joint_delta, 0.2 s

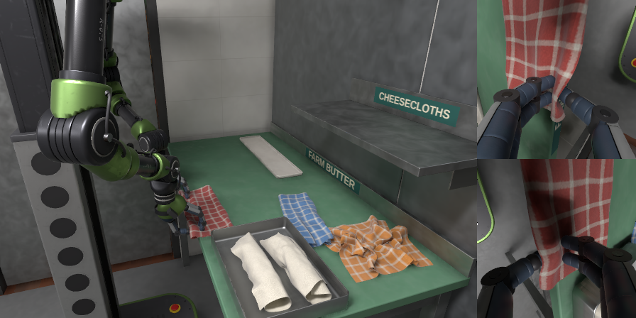R joints -59 -29 92 2 -64 58, 234 -101 805, 62 0 -79, 79 0 62, 9, tips 0 -12 141, 12 14 144, -12 14 144. L joints -60 -31 94 2 -64 59, 226 112 811, 62 0 -78, -78 0 -62, 0, tips 0 6 146, 12 -9 148, -12 -10 148. Torso joints 818. Base. Camera 102 -948 1393, 28 88 -39, 95 -31 -1

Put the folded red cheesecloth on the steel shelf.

R496498504501498503502t500497503i500502502m500502502 L504502497502500496500t500493497i500509497m500509497
